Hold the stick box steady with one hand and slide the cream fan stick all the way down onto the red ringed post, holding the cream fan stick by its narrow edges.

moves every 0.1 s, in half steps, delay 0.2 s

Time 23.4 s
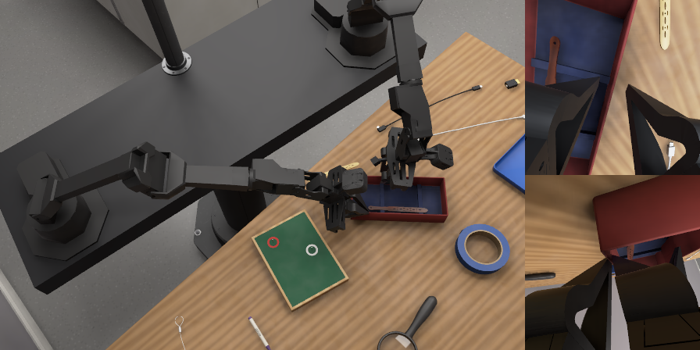C561 R532776367574566491512500599002 L544779391478597502509500600030

hold
hold
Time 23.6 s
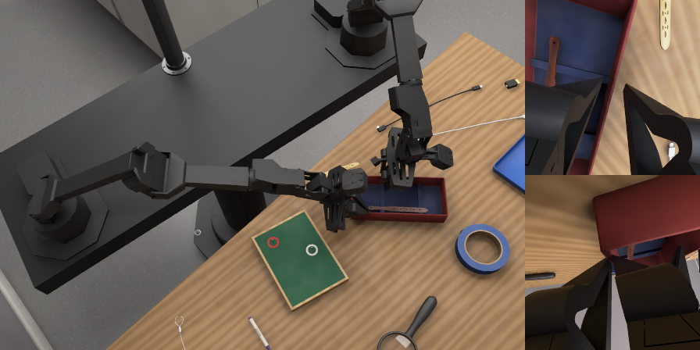C561 R532776367574566491512500599002 L544779391478597502509500600024

R502490506502500499519
hold
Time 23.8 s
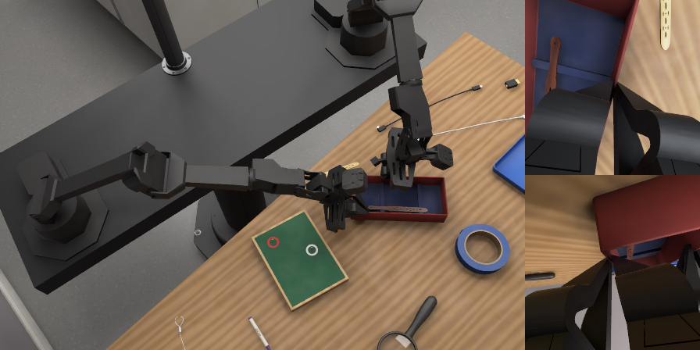C561 R532776367574566491512499599002 L544779391478597502509500600002

hold
R506478504
